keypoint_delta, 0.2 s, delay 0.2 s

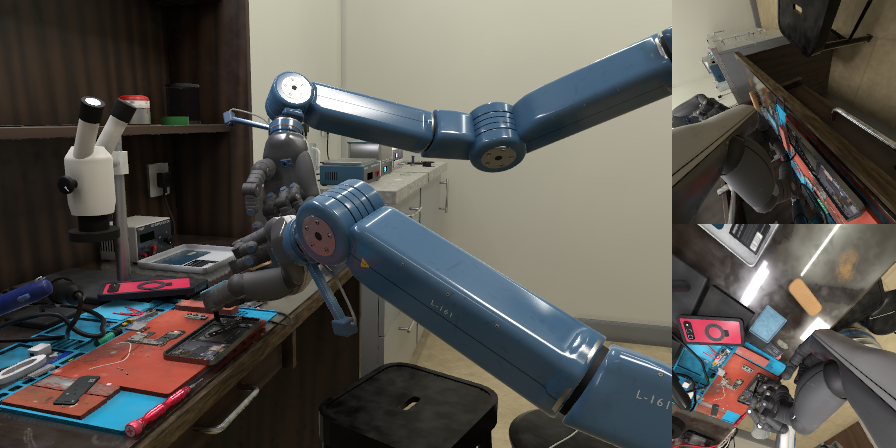R -137 164 924, -23 36 -90, 23 92 31, 2, tips 24 50 154, 25 85 157, 9 61 105, -14 57 94, -30 55 85. L -177 258 776, -90 41 14, -24 -22 -95, 5, tips 24 -47 154, 25 -86 156, 9 -61 103, -14 -59 90, -31 -56 80. Camera 307, 0 18 98, 100 0 0

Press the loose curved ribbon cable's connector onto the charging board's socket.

R500500500499495498501504501t500500500i500500500m500500500r500500500l501500500 L526479493502501504500499496t500499500i500500500m500500502r500502503l501500503
